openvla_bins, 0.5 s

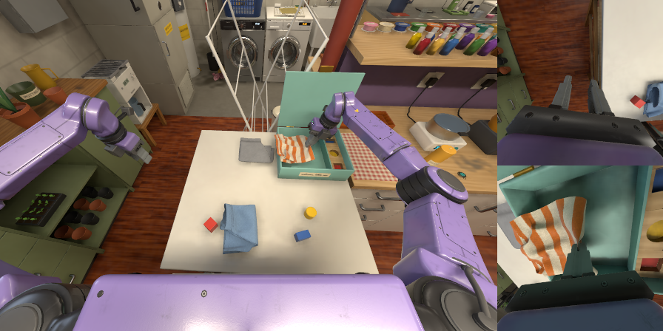R 266 -96 733, -26 54 80, 96 19 18, 2. L -374 -29 581, 4 46 89, 95 26 -17, 33. Base. Head 0 55. Camera 651, 0 -57 -82

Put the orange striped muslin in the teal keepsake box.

147 145 151 127 120 134 0 128 128 128 128 128 128 90 128 128 128 128 128
